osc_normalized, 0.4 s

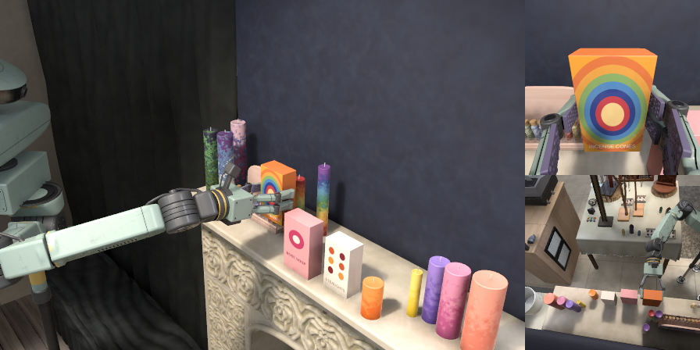R 824 -51 1190, 70 70 -14, 70 -71 0, 73. Camera 912 -1144 1734, -10 90 -42, 99 10 0

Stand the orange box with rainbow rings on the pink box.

[0.029, -0.012, 0.306, 0.001, -0.005, 0.009, -0.18]
